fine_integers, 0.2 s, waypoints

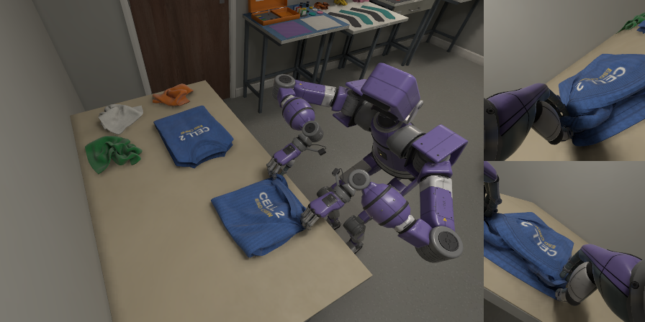R 538 -103 835, 26 0 -97, 97 1 26, 22, tips 15 28 124, 21 66 126, 4 66 125, -12 66 121. L 563 128 838, 31 0 -95, -95 -1 -31, 22, tips 15 -28 124, 21 -65 125, 4 -65 125, -12 -66 122. Base. Camera 1033 464 1697, -34 -60 -73, -88 48 2
53773,-10331,83492,20749,20873,2770,2249,1475,2838,12417,2085,6604,12554,408,6570,12535,-1243,6606,12145,56268,12779,83758,-20626,20397,-3336,2179,1459,-2832,12428,2126,-6491,12531,384,-6531,12546,-1223,-6587,12159,0,0,0

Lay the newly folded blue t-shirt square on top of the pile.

53431,-10320,83687,20753,20875,2767,2755,1474,2454,12419,2091,6932,12545,408,6956,12535,-1243,6992,12145,55966,12804,83946,-20632,20396,-3329,2704,1458,-2456,12428,2127,-6879,12530,384,-6913,12543,-1224,-6976,12161,11,0,0
